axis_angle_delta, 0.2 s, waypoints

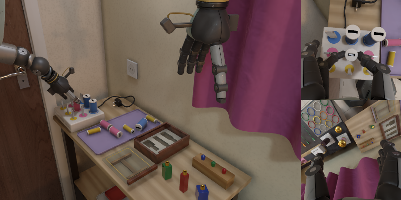R 529 -110 452, 0 0 -100, 0 100 0, 126, tips 0 -75 145, 23 74 147, 0 74 147, -23 74 147. L 235 556 103, 50 23 -84, 41 -91 -1, 22, tips 0 22 144, 23 -77 145, 0 -18 146, -23 -78 145. Base. Camera 283 -573 673, 24 85 -47, 96 -27 0

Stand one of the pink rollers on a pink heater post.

right position: 0.0 0.1 0.0; rotation: -0.62 0.77 0.14 0.1; index: 0.0 0.0 0.0; middle: 0.0 0.0 0.0; ring: 0.0 0.0 0.0
left position: 0.1 0.0 0.0; rotation: -0.96 -0.09 -0.28 0.1; gripper: 0.8; thumb: 0.0 -0.9 -0.3; index: 0.0 0.0 0.0; middle: 0.0 1.2 -0.5; ring: 0.0 0.0 0.0
base: 0.0 0.0 0.0
